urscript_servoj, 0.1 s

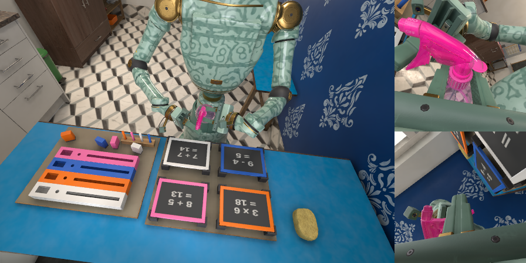R joints 13 35 -35 107 106 -28 50, 455 -62 139, 50 86 -14, -37 7 -93, 0. L joints 39 12 -40 84 132 -100 3, 391 -55 183, -43 -86 -28, -71 13 69, 31. Torso joints 367. Base. Camera 912 -63 724, -62 0 -79, -9 99 7
servoj([0.2319, 0.6049, -0.6135, 1.8589, 1.8463, -0.4802, 0.8772]) # right
rq_move(255) # right
servoj([0.6877, 0.2099, -0.6962, 1.4618, 2.3055, -1.7387, 0.0486]) # left
rq_move(183) # left
set_torso([0.367])
set_base([0.000, 0.000, 0.0000])

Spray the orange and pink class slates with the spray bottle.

servoj([0.1030, 0.6432, -0.6023, 1.9597, 1.8266, -0.4347, 0.8335]) # right
servoj([0.5602, 0.2706, -0.7121, 1.6769, 2.2347, -1.6596, 0.0874]) # left
rq_move(205) # left
set_base([0.000, 0.000, 0.0002])
